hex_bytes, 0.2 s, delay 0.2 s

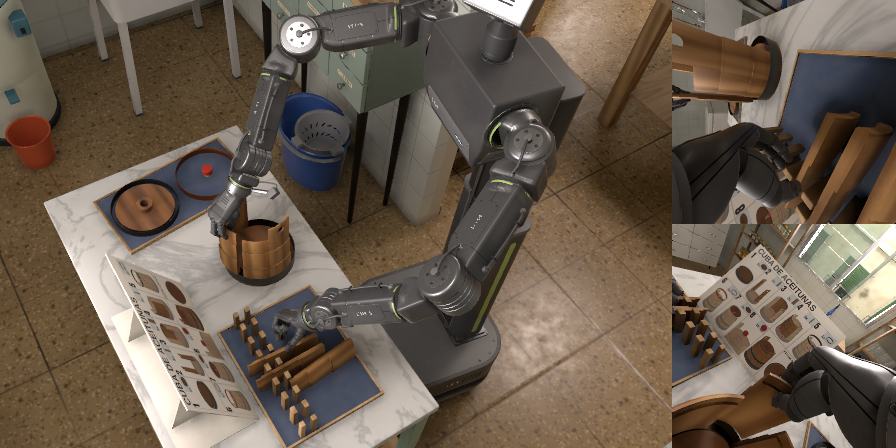R -181 1431 977, -3 100 -4, -69 -5 -72, 0, tips 13 34 103, 20 46 105, 5 46 104, -8 36 47, -19 35 43. L -33 1538 747, -37 81 -46, 46 -27 -84, 22, tips 13 -22 104, 20 -57 105, 5 -57 105, -8 -34 56, -18 -33 50. Base. Camera 1637, 5 82 58, 100 -6 0

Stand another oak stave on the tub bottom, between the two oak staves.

8027C680D7FF8247FAFFF80080080080080080080080080080080080080080080081F7F6838800800800B9B800800800800800800800800800800800800800800800800800800
